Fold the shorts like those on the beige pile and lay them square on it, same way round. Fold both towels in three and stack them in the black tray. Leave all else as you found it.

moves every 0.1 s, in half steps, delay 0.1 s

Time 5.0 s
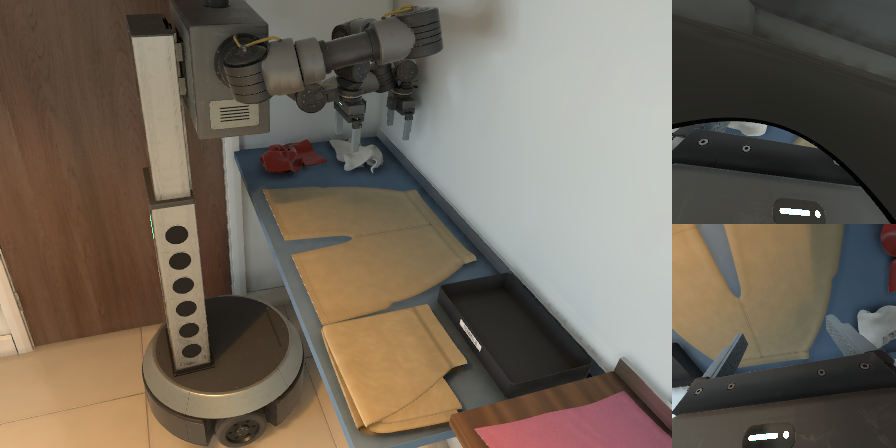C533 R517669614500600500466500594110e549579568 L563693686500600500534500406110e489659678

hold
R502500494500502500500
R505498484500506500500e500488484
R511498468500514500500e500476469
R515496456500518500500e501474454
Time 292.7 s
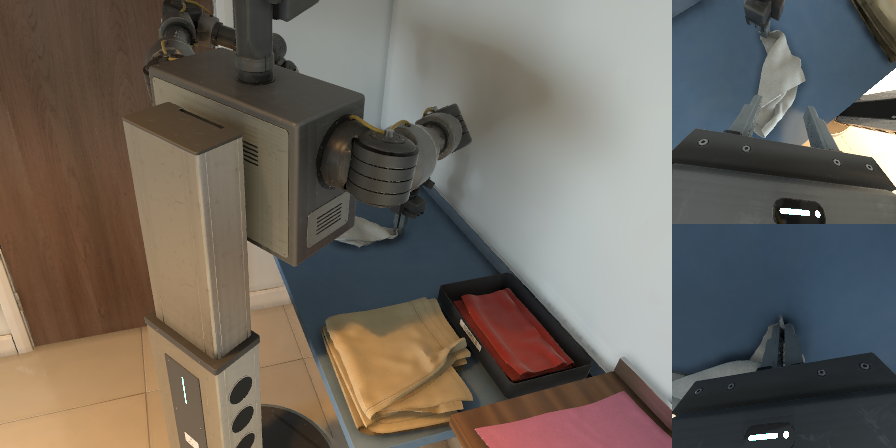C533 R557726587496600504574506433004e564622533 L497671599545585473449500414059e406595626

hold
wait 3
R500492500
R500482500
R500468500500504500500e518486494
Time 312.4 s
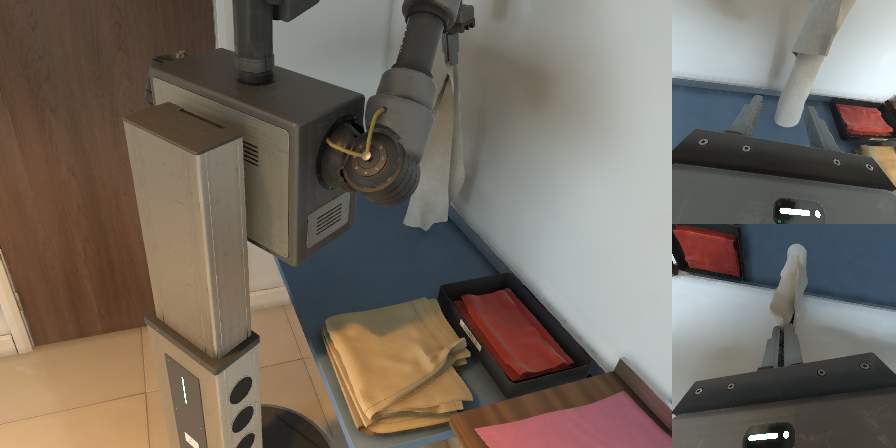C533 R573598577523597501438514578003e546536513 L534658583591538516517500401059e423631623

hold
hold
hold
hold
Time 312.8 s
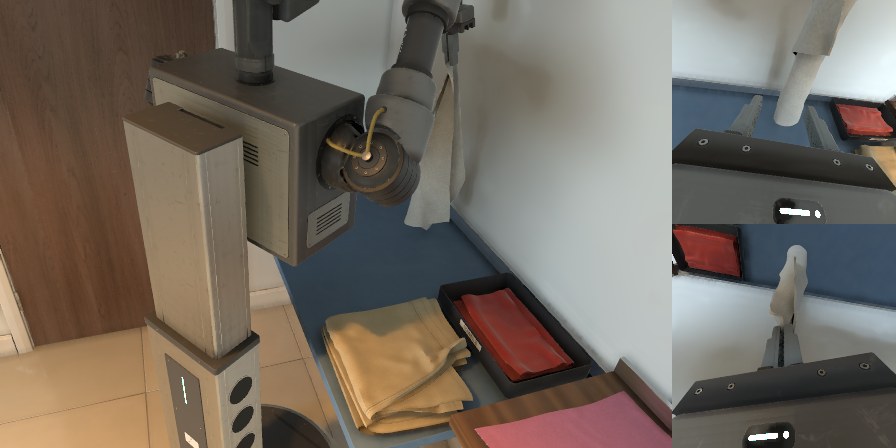C533 R573598577523597501438514578003e546536513 L534658583591538516517500401059e423631623

hold
hold
hold
hold
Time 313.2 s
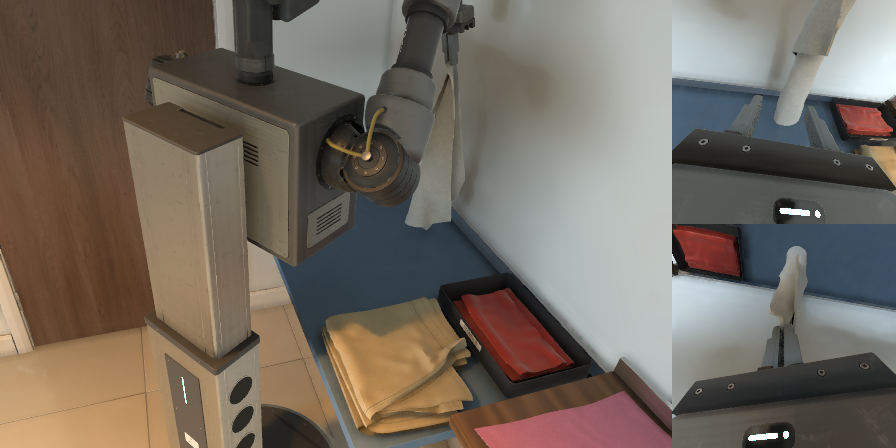C533 R573598577523597501438514578003e546536513 L534658583591538516517500401059e423631623

hold
hold
hold
hold
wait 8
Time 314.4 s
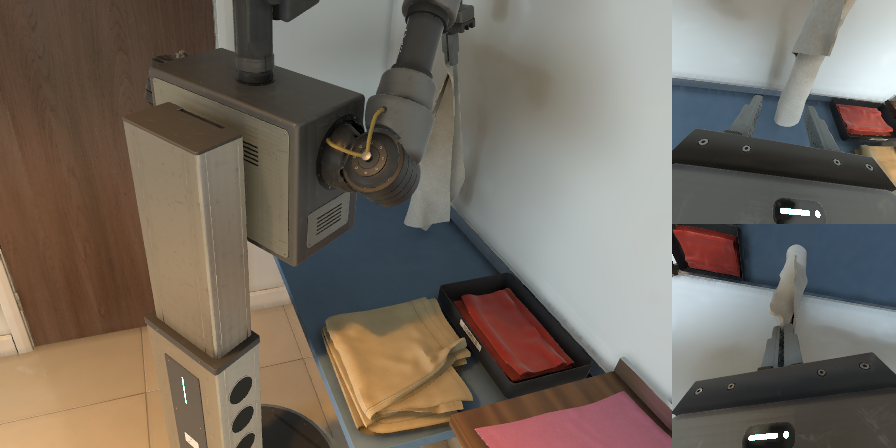C533 R573598577523597501438514578003e546536513 L534658583591538516517500401059e423631623

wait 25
L503496497500496500500
L506490492501494498497
L511484486500492497500
L517480483500490497500
L524476481501488496493
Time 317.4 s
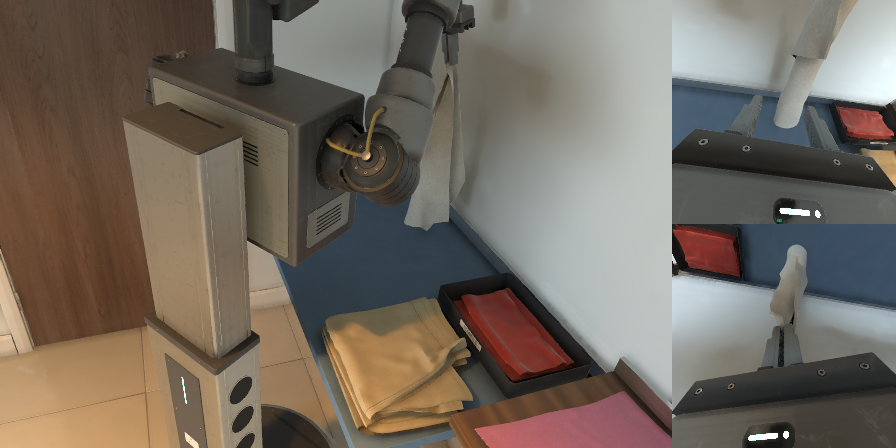C533 R573598577523597501438514578003e546536513 L535656582591537519520500402058e426632622

L528474479503486497491
L524478481503488497500e547554471
L519480487501490498500e529574464
L519484480500494497500e518606440
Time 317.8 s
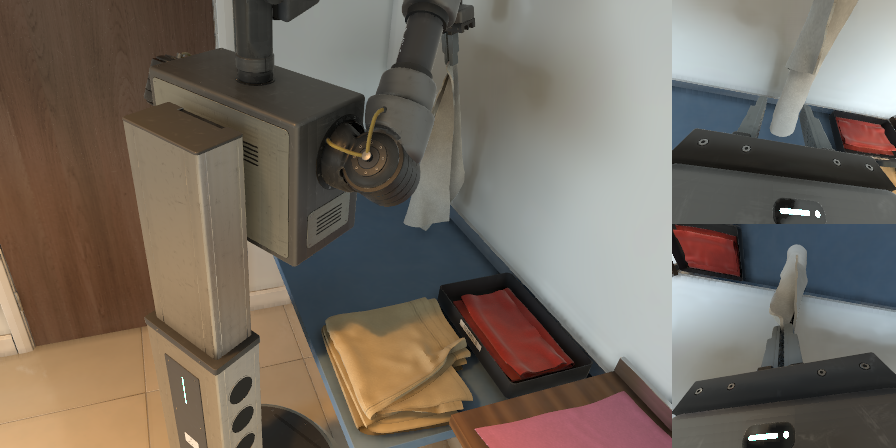C533 R573598577523597501438514578003e546535513 L540651578590534527528500404047e436637619

L519480487500494497500e520632416
L515488494501490498496e534628398
L519484502501484498500e560582417
L527478499501482496497e582522450
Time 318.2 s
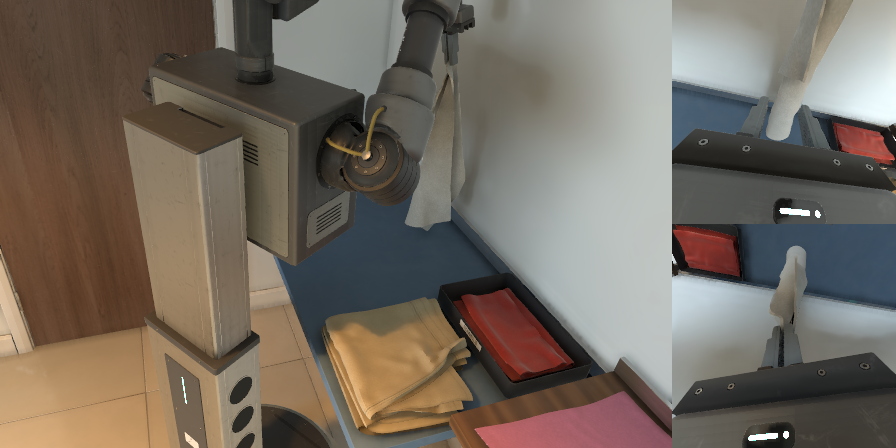C533 R573598577523597501438514578003e547535513 L543649575589534531533500406043e440660604

L538474492503484497500e580490475
L539476490501488498500e567478487
L535484492501490498500e553478489
L527486496501492498497e543480494
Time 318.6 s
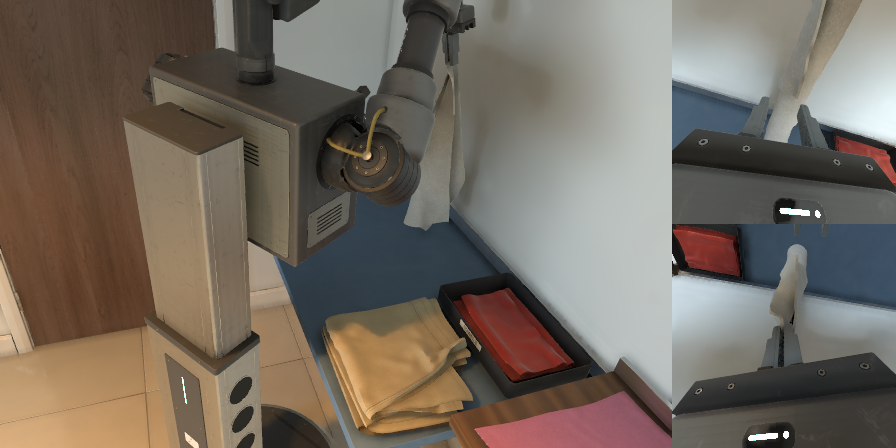C533 R573598577523597501438514578003e547535513 L549644574586532540543500410040e455662598

L521490496501494498500e532484495
L514494499500494500500e521490496
hold
L503500500
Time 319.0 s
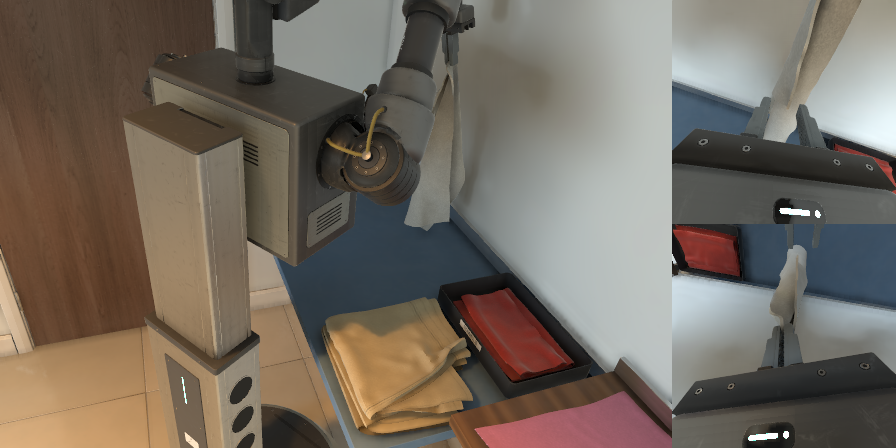C533 R573598577523597501438514578003e547535513 L554642574584530545547500412037e462658597

hold
hold
hold
hold
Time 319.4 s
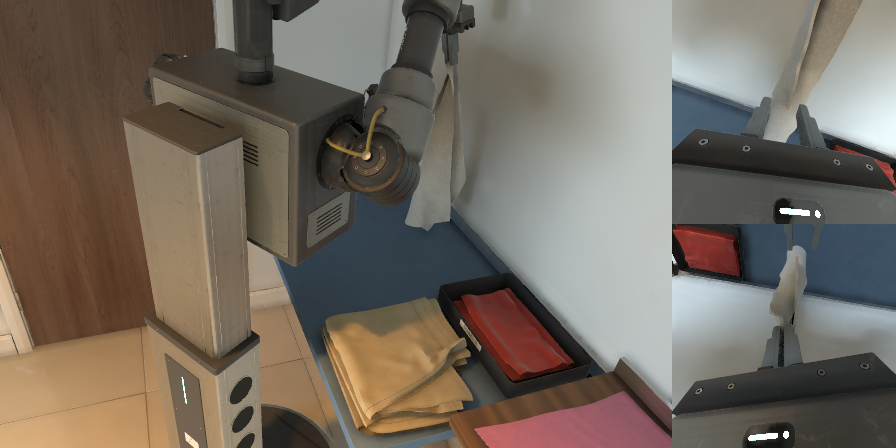C533 R573598577523597501438514578003e547535513 L554642574584531545548500412037e463658597

hold
hold
hold
hold
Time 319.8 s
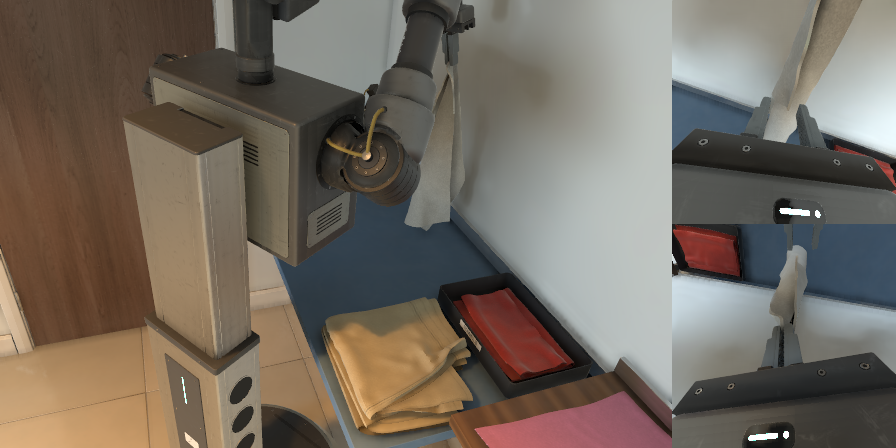C533 R573598577523597501438514578003e547535513 L554642574584531545548500412037e463658597

hold
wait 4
L502500501
L506502502
L512504504
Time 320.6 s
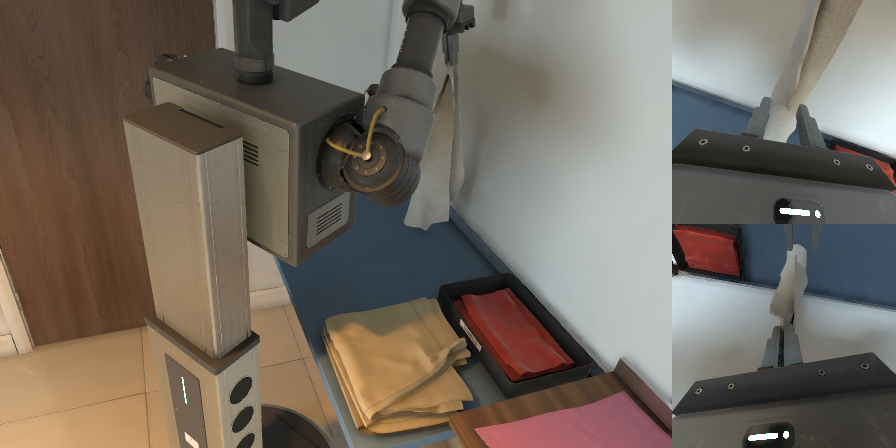C533 R573598577523597501438514578003e547535513 L555642574584531545548500412037e463658597

L515504507500502500500
L519506508
L521508509
L522508510
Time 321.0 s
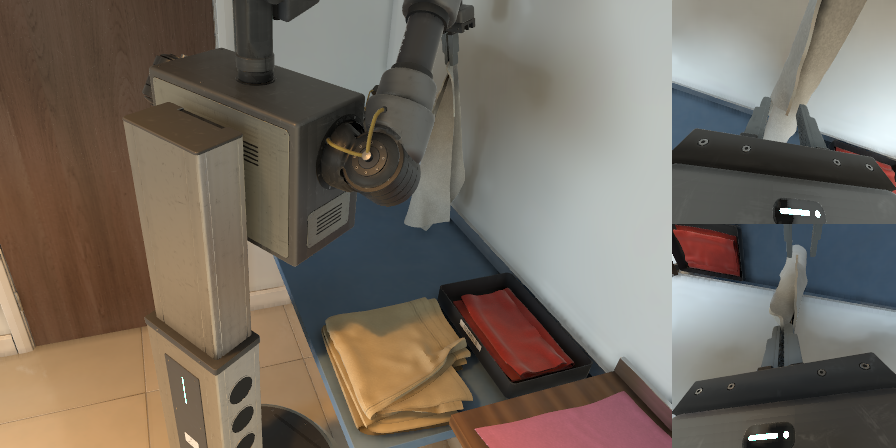C533 R573598577523597501438514578003e547535513 L558643575584530545547500412037e464652600

L522508510
L519508508
L516508508
L512506507
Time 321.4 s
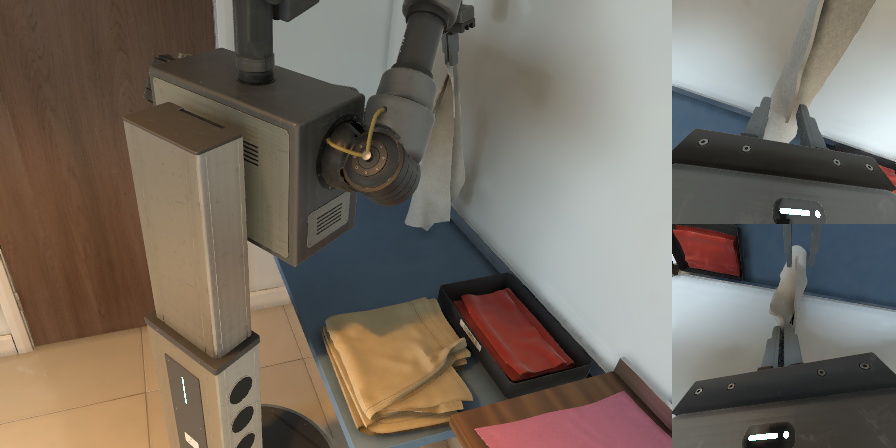C533 R573598577523597501438514578003e547535513 L562645577584530545547500412037e467641606

L508504506
hold
hold
hold
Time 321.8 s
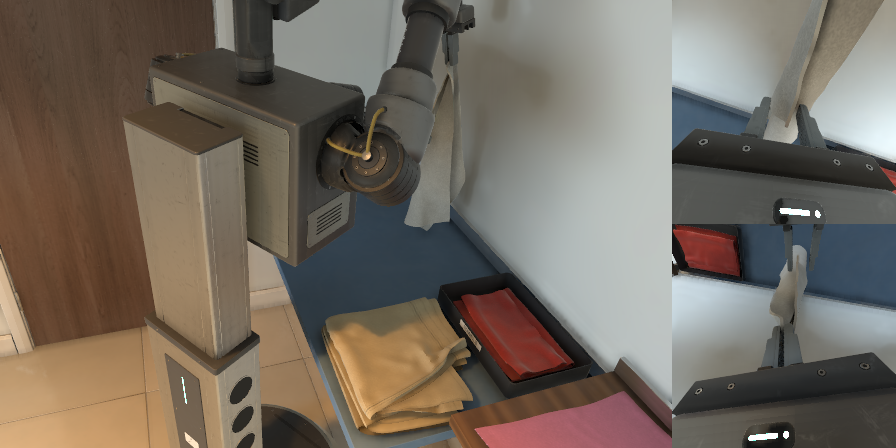C533 R573598577523597501438514578003e547535513 L563646578584531545547500412037e468635608

hold
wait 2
L501498498500500500494
hold
L501500498
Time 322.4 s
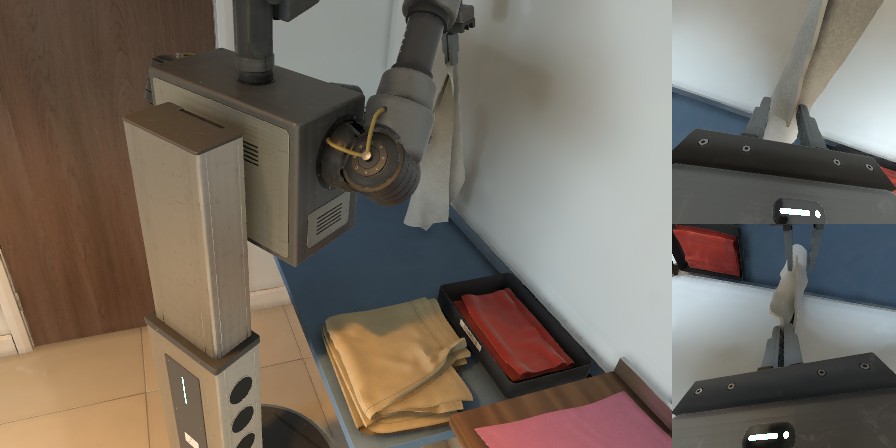C533 R573598577523597501438514578003e547535513 L563646578584531545547500412036e468635608

L501500498
L501500498500500500494
hold
hold
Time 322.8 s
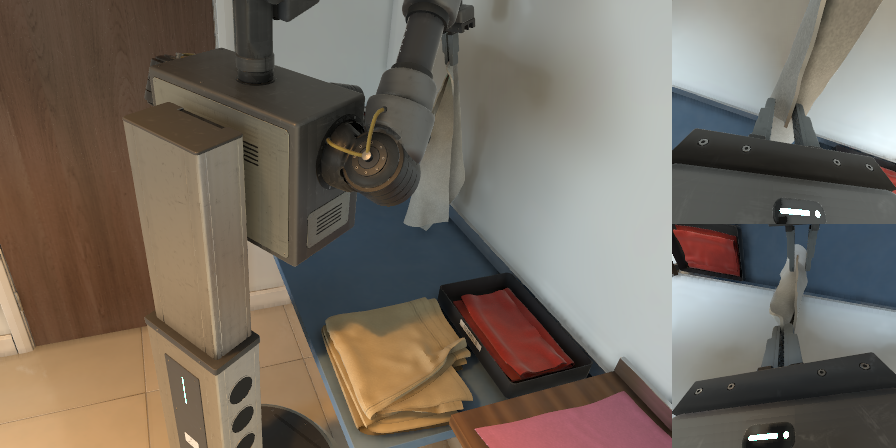C533 R573598577523597501438514578003e547535513 L564646578584531545547500412025e468635608

hold
L501498498500500500493
hold
L501500498
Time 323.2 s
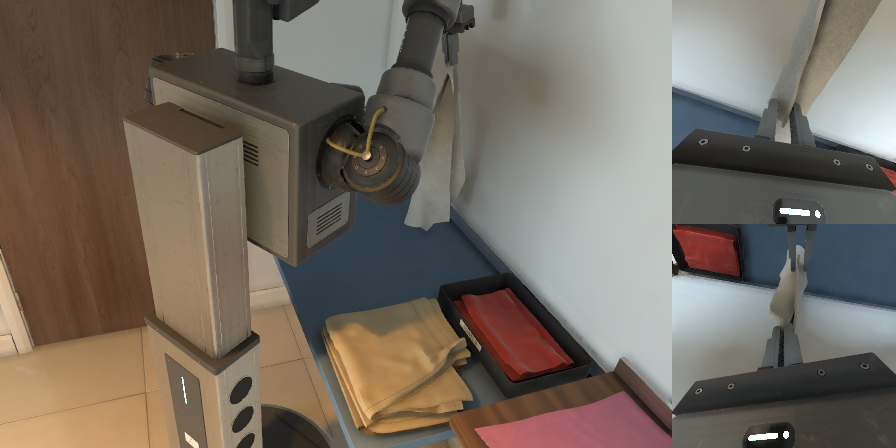C533 R573598577523597501438514578003e547535513 L564646578584531545547500412018e468635607

hold
L501500498500500500494
hold
hold
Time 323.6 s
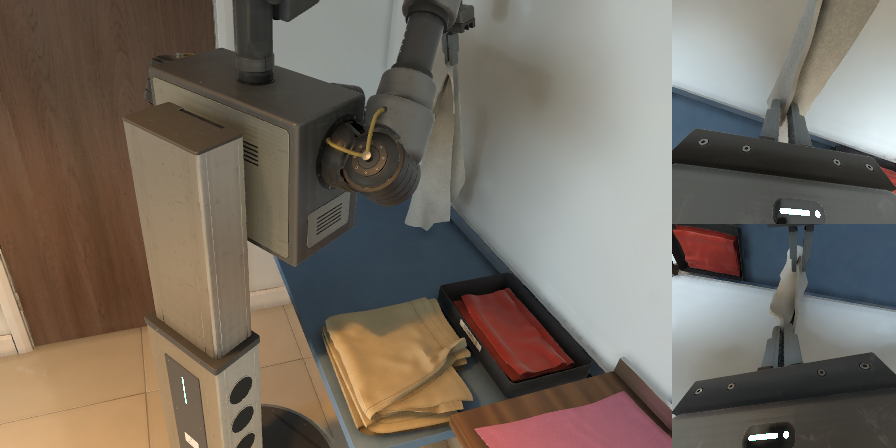C533 R573598577523597501438514578003e547535513 L564646578584531545547500412012e469635607

hold
L498500499500500500495
hold
L501500498500500500503
hold
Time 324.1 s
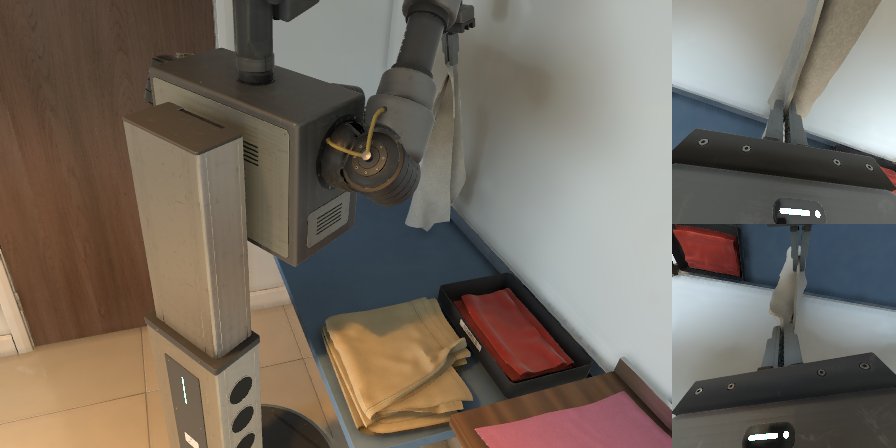C533 R573598577523597501438514578003e547535513 L564646577584531545547500412005e469636607

L501498498500500500495
hold
hold
L500500500
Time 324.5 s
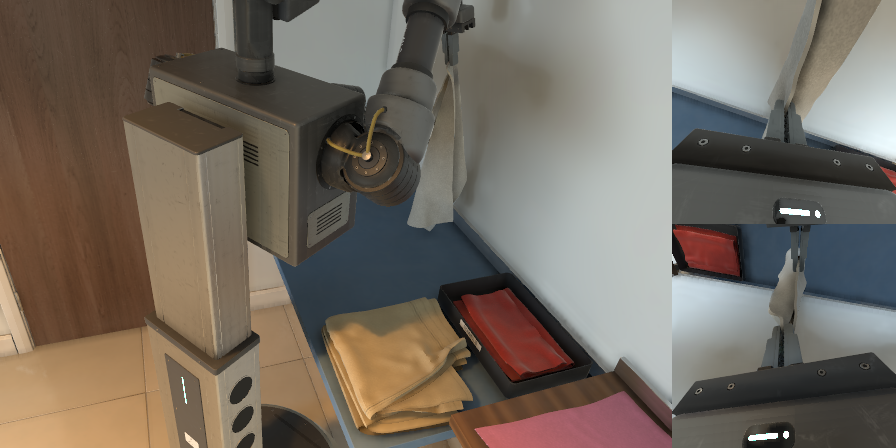C533 R573598577523597501438514578003e547535513 L564646577584531545547500412003e469636607

hold
hold
hold
hold
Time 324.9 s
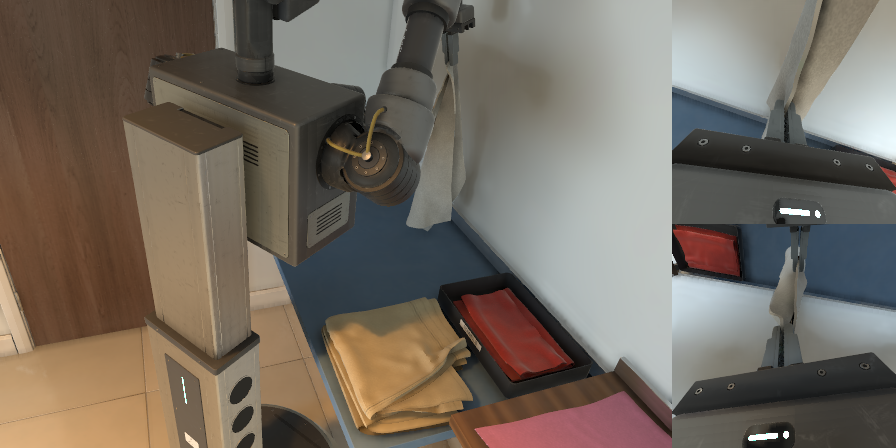C533 R573598577523597501438514578003e547535513 L564646577584531545547500412003e469636607

hold
hold
hold
hold
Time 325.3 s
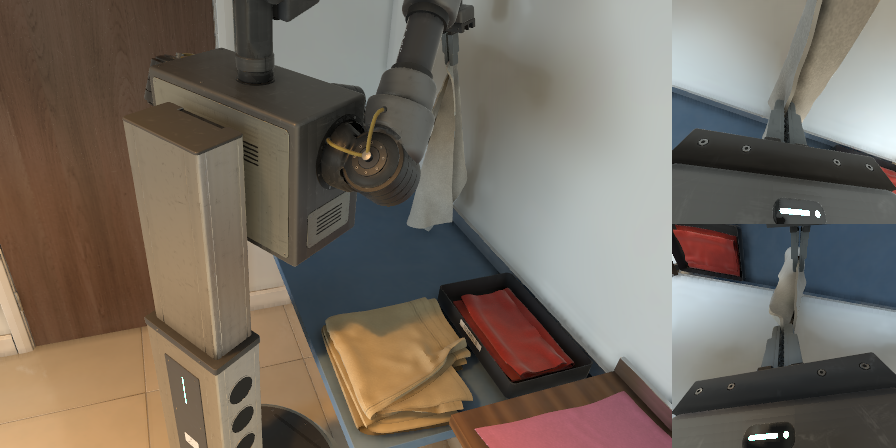C533 R573598577523597501438514578003e547535513 L564646577584531545547500412003e469636607

hold
hold
hold
hold
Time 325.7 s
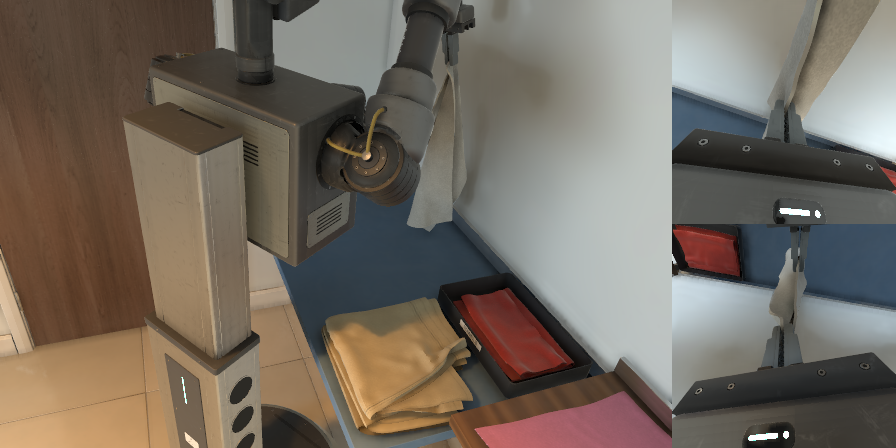C533 R573598577523597501438514578003e547535513 L564646577584531545547500412003e469636607

hold
hold
hold
hold
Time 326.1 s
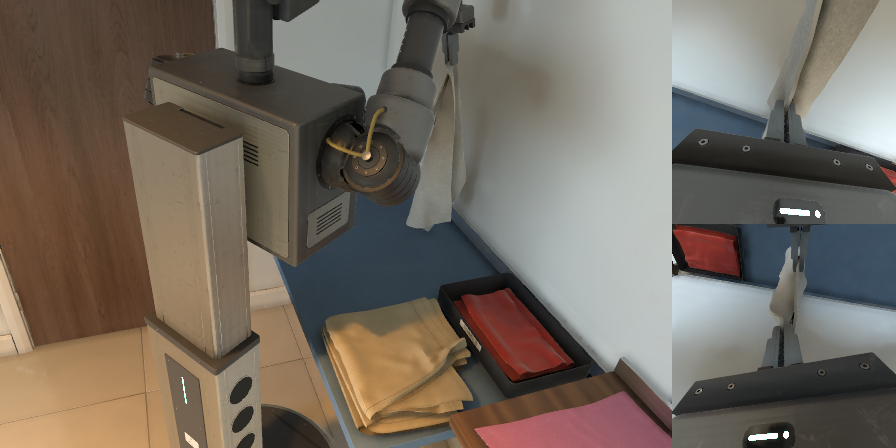C533 R573598577523597501438514578003e547535513 L564646577584531545547500412003e469636607

hold
hold
hold
hold
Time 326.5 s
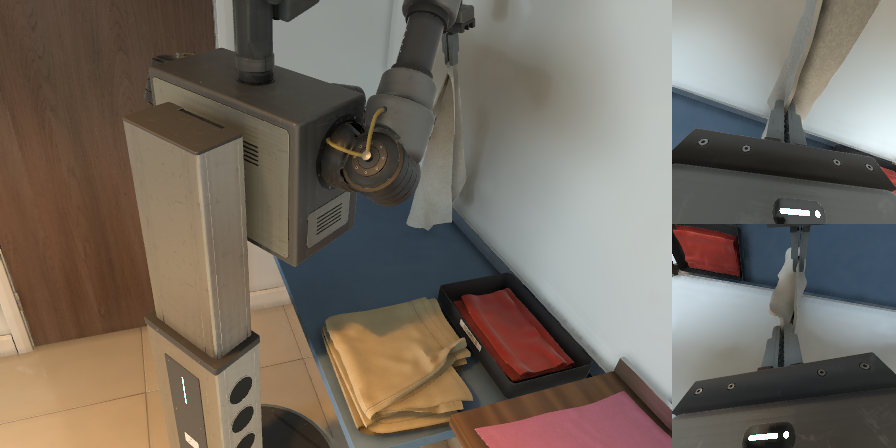C533 R573598577523597501438514578003e547535513 L564646577584531545547500412003e469636607

hold
hold
hold
hold
